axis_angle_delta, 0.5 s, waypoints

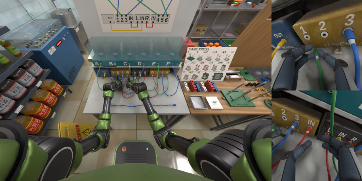R 683 42 878, 93 4 -36, 19 -90 39, 26, tips 0 -22 145, 12 21 147, -12 21 146. L 723 197 836, 87 28 -40, 12 -92 -37, 8, tips 0 10 145, 12 -19 146, -12 -11 145. Base. Head 0 55. Camera 105 0 1503, 57 0 -82, 0 -100 0

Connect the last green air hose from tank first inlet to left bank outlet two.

right position: 0.1 0.0 0.0; rotation: -0.19 0.96 0.21 0.1; thumb: 0.0 -0.1 0.0; index: 0.0 -0.1 0.0; middle: 0.0 0.1 0.0
left position: -2.0 -0.1 3.8; rotation: -0.03 0.19 -0.98 1.9; gripper: 0.0; thumb: 0.0 -1.1 -0.4; index: 0.0 0.0 0.0; middle: 0.0 2.1 -1.1
base: 0.0 0.0 0.0
